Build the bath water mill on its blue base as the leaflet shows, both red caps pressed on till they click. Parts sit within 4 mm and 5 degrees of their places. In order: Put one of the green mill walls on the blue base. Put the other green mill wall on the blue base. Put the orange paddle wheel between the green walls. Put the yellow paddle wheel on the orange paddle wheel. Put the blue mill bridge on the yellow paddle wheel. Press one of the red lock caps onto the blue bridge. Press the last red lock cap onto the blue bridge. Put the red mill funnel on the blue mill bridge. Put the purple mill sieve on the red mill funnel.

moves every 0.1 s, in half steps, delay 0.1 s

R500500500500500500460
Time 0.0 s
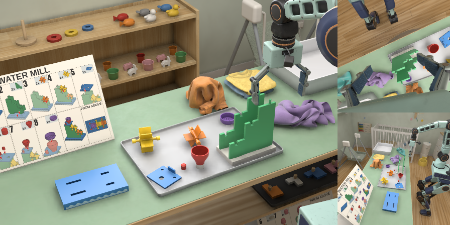C532 R574705588500600499405500470138e612608514

R493500506502504501460
R483498512502510501460
R478498519504518502460
R476500520506526501460
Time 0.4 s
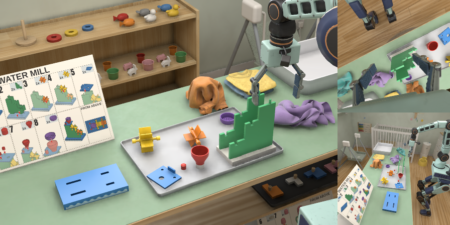C532 R571704591500600501403500478105e611608515

R476502520508532502460
R476502518510534502460
R478502519511534501460
R476502518509534500469
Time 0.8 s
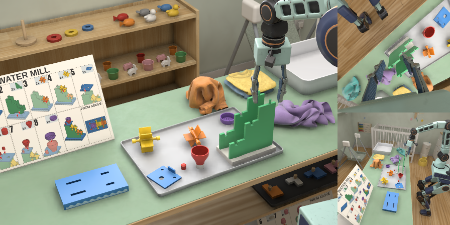C532 R567705594500600507400500500054e610609516

R475504521509534500500
R476502520509534500500
R478502519509534500500
R478504519509532500500
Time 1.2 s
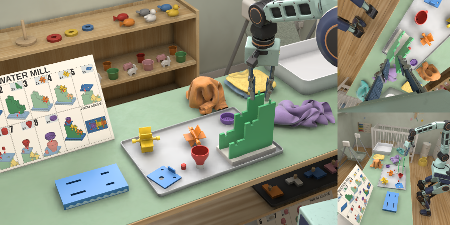C532 R561705598504599513403500526030e606610519

R477504520510534498500
R476506520508534497500
R476508518508532497500
R478510519509532495500
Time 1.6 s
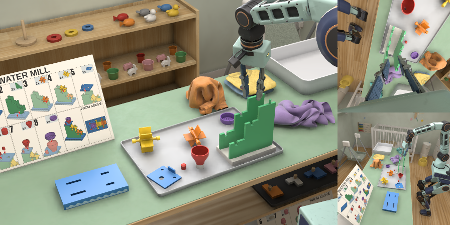C532 R556707603511598518415500552030e599612524

R479512517507534494500
R479516517507534494500
R483518514507534494500
R485520513507534494500
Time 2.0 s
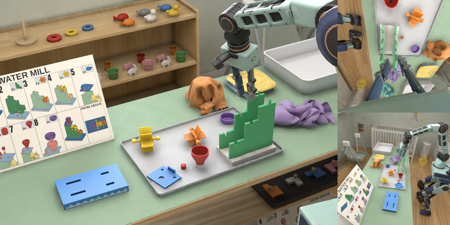C532 R551710607520596519431500573030e591617529

R488524512507532494500
R490526508505532494500
R494526504504528495500
R497528501502518496500
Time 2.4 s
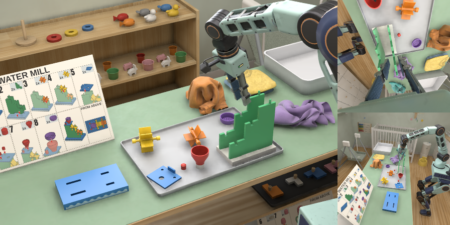C532 R549716609529594516451500587030e583622533

R499520502
hold
hold
hold
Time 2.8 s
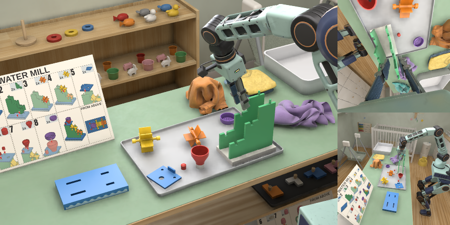C532 R549718609530594516453500588030e581623534

R500504500
R500520500500502500500
R502540501
R502550501499500497500
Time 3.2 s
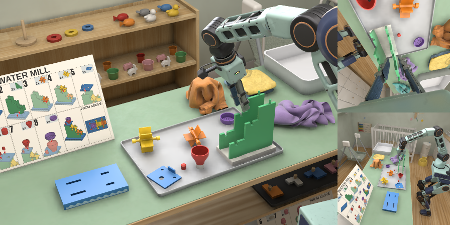C532 R549723609531594515454500589030e580624535

R501548503
R500540500500500500500
R500526500
R498514499
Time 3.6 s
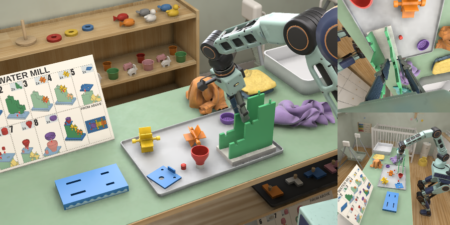C532 R550731609532594515454501589030e578626537

hold
hold
hold
R500498500500500500470
hold
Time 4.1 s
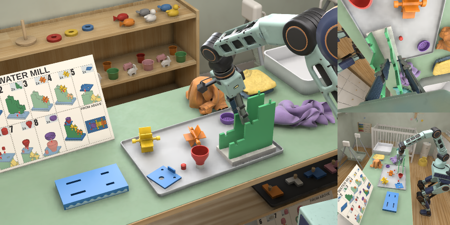C532 R549732609531594515454501589030e577627537

hold
hold
hold
hold
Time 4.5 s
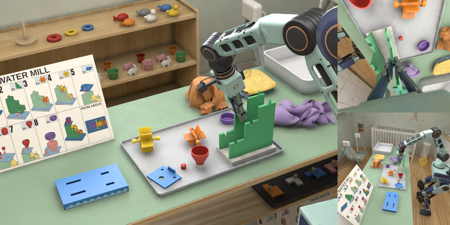C532 R549732609531594515454501589007e577627537

hold
hold
R500494500
R500480500
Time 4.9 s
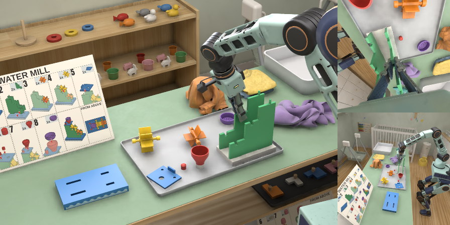C532 R549732609531594515454501589007e577627537

R502462501
R502446501
R500438500
R500440500
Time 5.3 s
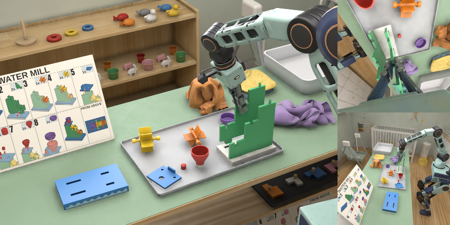C532 R550722609531594515454501589007e579625535

R500446500
R500456500
R500472500
R500488500
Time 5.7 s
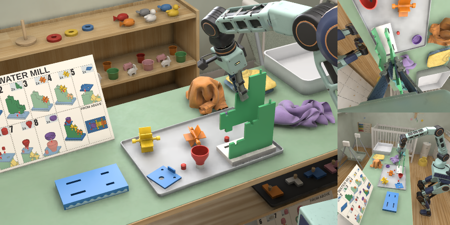C532 R549711609531594515454501589007e582622533

hold
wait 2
B500502500
B501506500
B502511500
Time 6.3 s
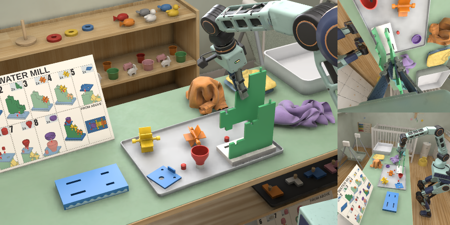C532 R549711609531594515454501589007e582622533

B502515500
B502519500
B503522500
B503526500
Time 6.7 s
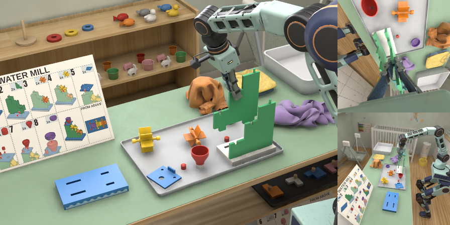C532 R543711608531594515454501589007e576622532

B504529500
B504532500
B504533500
B504535500
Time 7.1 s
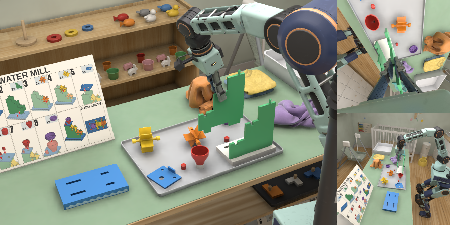C532 R530711606531594515454501589007e563622530

B505537500
B505537500
B505537500
B505537500
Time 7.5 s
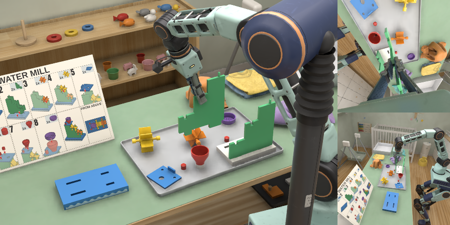C532 R513711603531594515454501589007e543622526

B505535501
B504534501
B504533500
B504530500
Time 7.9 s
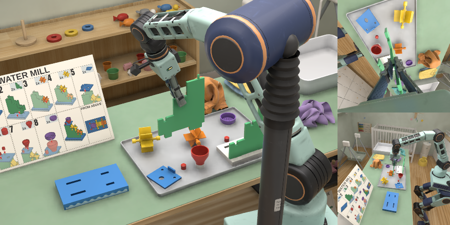C532 R497711600531594515454501589007e528622523

B504528500
B503525500
B503521500
B502517500
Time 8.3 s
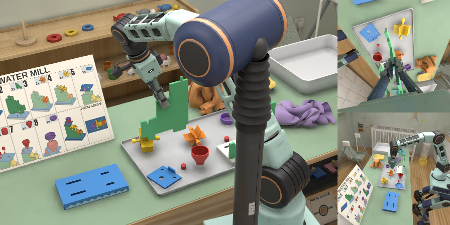C532 R485711598531594515454501589007e517622522

B502512500
B501508500
B501504500
hold
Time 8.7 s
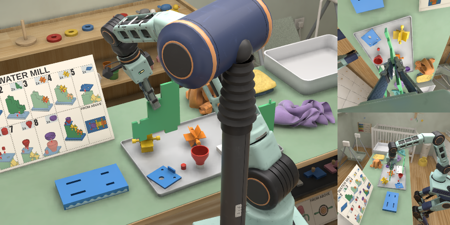C532 R480711597531594515454501589007e513622521

hold
hold
hold
R498486499500492500500
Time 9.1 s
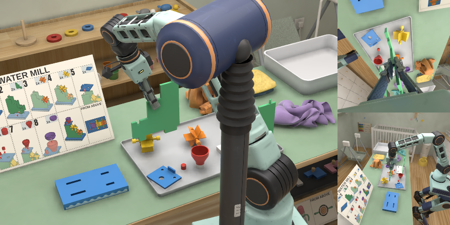C532 R480711597531594515454501589007e513622521

R497474497500484500500
R493470492500476500500
R487476490500468500500
R484480486500464500500
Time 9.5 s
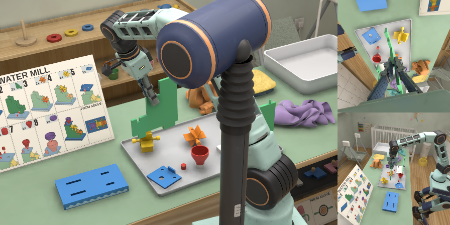C532 R479706596528594519441501581007e516619518

R483486484500462500500
R480490482500462500500
R478492481500464500500
R479494479500464500500
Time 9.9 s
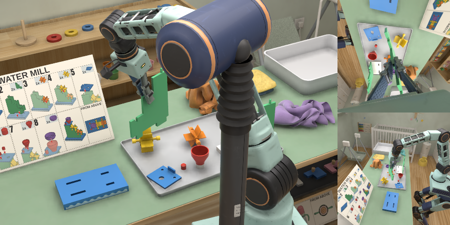C532 R475703593522594526423501563007e520616514

R479498479500464500500
R479500479500462500500
R480502482500464500500
R481502480500464500500
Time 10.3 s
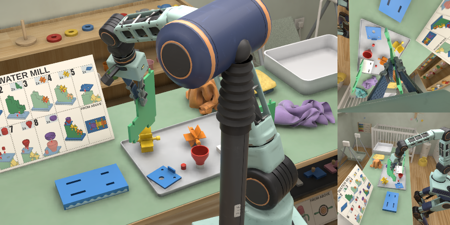C532 R470703588513594532407501536007e525613509

R479502479500462500500
R479502479500462500500
R478504481500464500500
R478506481500464500500
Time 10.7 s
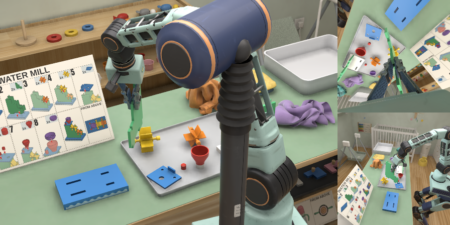C532 R465704584504594534400501508007e528611506

R479506479500462500500
R481504480500462500500
R481504480500464500500
R479506479500464500500
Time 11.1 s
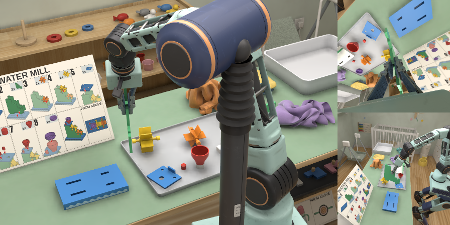C532 R461705580495594534401501483007e531610504

R479506479498462499500
R479504479500462500500
R479504479500464500500
R479504479500464500500
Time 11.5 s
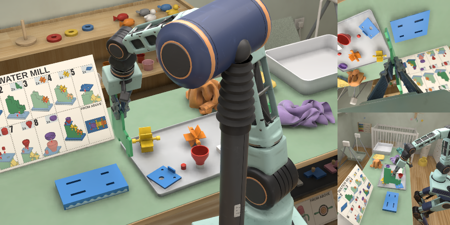C532 R456706575484594531412501453007e533610503

R481506480500462500500
R481506480499462502500
R481506480500464500500
R479506479500464500500
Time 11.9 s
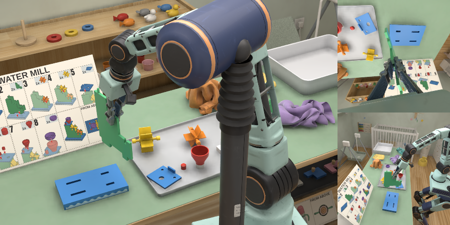C532 R452707571477594526426500432007e534610503

R479506479500464500500
R481506480500462500500
R481508480500462500500
R481508480500464500500
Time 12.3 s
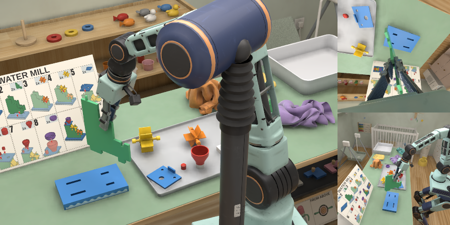C532 R447709567471594518448500414007e534610505

R481508480500464500500
R481510480500462500500
R481512480500462500500
R482512483500464500500
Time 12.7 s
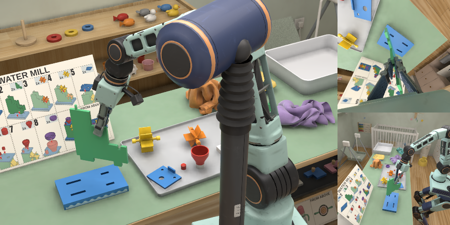C532 R443711562467594509475500403007e533611508

R482514481500464500500
R483516484500464500500
R483518484500462500500
R486522487500462500500
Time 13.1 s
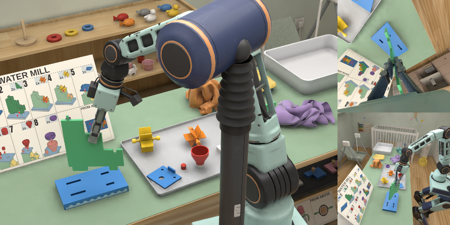C532 R439714558466594499503500400007e530613514

R488524488500464500500
R490524489500464500500
R494526493500466500500
R495528496500478500500
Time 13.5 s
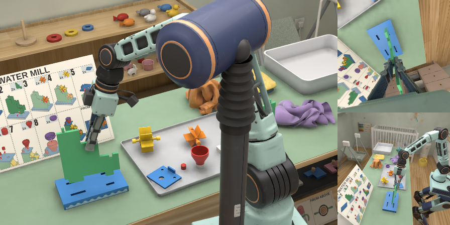C532 R436720555468594489534500406007e527617523

R499528497
R501516498500498500500
R500504500
hold
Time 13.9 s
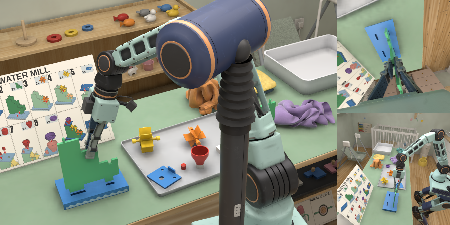C532 R436724555469594486541500409007e526619525

hold
R502506501
R504514500
R504516500
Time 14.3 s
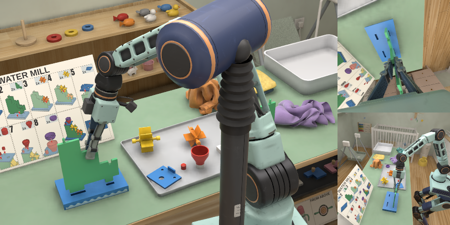C532 R436726555469594486541500409007e525619525

R502510501
R500508500
R500510500
R500512500
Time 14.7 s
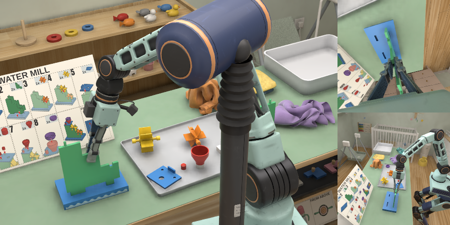C532 R436728555469594486541500409007e525619526

R499514502
R500516500
R500514500
hold
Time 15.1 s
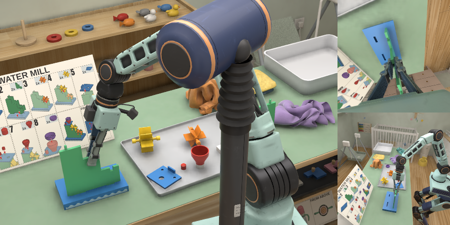C532 R436731555469594486540500409007e524620527

R500504500500500500500
hold
hold
R500504500500500500523
hold
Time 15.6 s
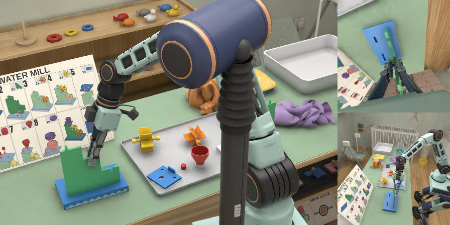C532 R436731555468594486540500409007e524620527

hold
hold
hold
hold
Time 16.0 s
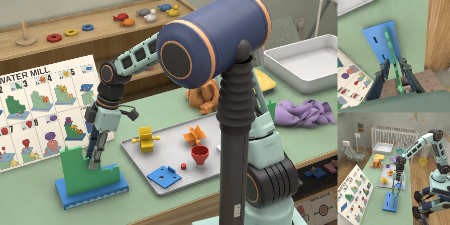C532 R436732555468594486541500409030e524621528

R500488500
R500468500
R500456500
R504454502
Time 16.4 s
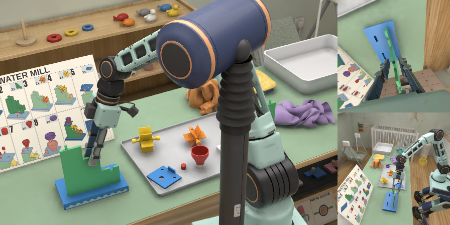C532 R436726555468594486540500409030e526619525

R515462505500508500500
R530472512500522500500
R542484515498532499500
R546490519498536499500
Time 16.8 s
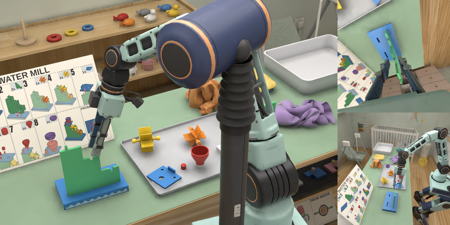C532 R441720556467594490530500405030e529616521

R549494518500538500500
R549496518500538500500
R551498519500538500500
R549498518500536500500
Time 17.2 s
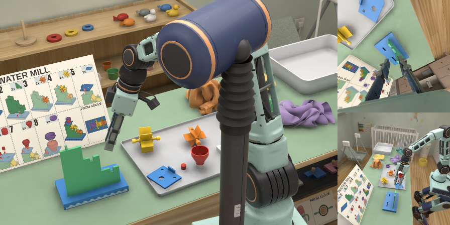C532 R453719561465594500498500400030e537611510

R550498516501538498500
R551498519501538498500
R549500518498536499500
R549500518498536499500
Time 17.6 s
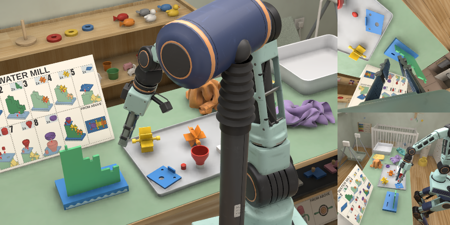C532 R464718565467594510469499405030e541608503

R549498518501538498500
R550496516501538498500
R552498517500538500500
R551498519500538500500
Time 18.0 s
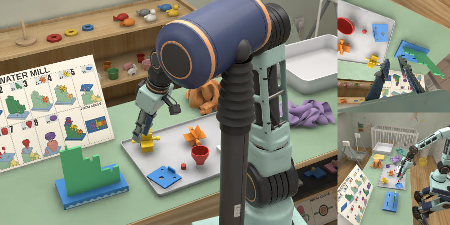C532 R474718568471594518446500416030e543607498

R549498518500536500500
R551498519501536498500
R551498519501538498500
R549498518500538500500
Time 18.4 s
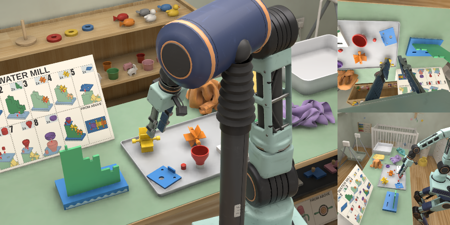C532 R487717573478594527422500437030e547607492

R549498518500538500500
R551498519498538499500
R552498517498538499500
R550498516501536498500
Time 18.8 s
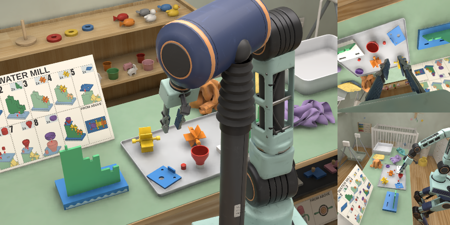C532 R498717577486594531407499462030e548607490

R550498516501538498500
R549498518500538500500
R551498519500538500500
R552498517501538498500
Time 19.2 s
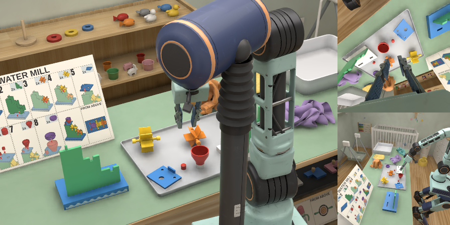C532 R507716580495594534401499487030e548606489

R550498516501538498500
R549498518500536500500
R551498519500536500500
R550498516500538500500
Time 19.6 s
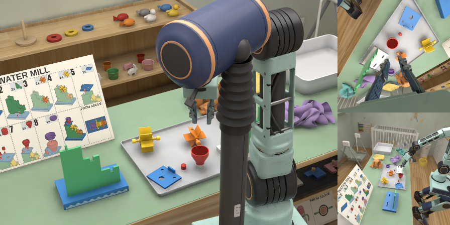C532 R520716584506594534402499519030e548607491

R550498516501538498500
R549498518501536498500
R552498517500538500500
R552498517500538500500
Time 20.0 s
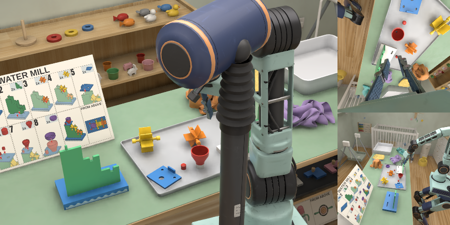C532 R531715588516594530411500547030e548607494

R550498516500538500500
R550498516500538500500
R550498516500536500500
R550500516501536498500
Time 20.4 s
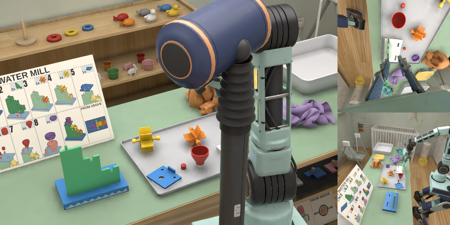C532 R541715591522594525426500567030e548607498

R550502516501538498500
R551504519500538500500
R544510514500532500500
R531516510500520500500
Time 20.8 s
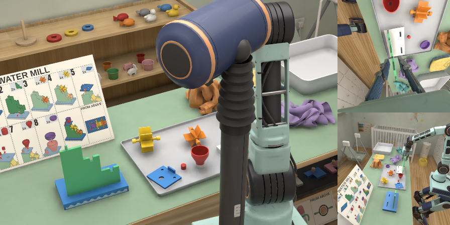C532 R552716595529594518448500585030e548608505

R517516506500510500500
hold
hold
hold
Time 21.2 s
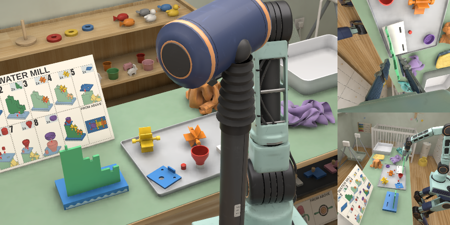C532 R555718596530594516454500589030e548609509

R504520502
R506542501499500497500
R506552501
R502550501500500500500
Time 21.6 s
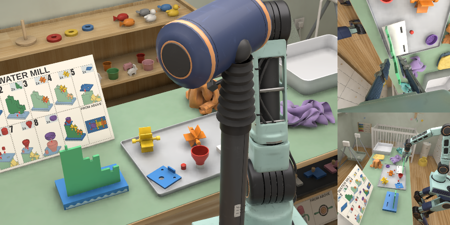C532 R556726596531594515454501589030e547610513

R500538500
R500528500
R498514499
R500504500
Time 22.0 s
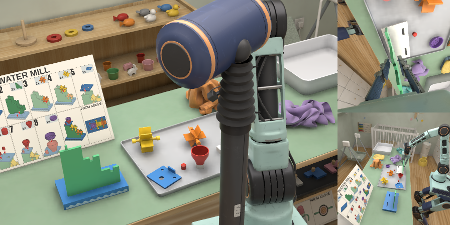C532 R556732596531594515454501589030e547611516

hold
hold
R500480500
R500460500
R501444498
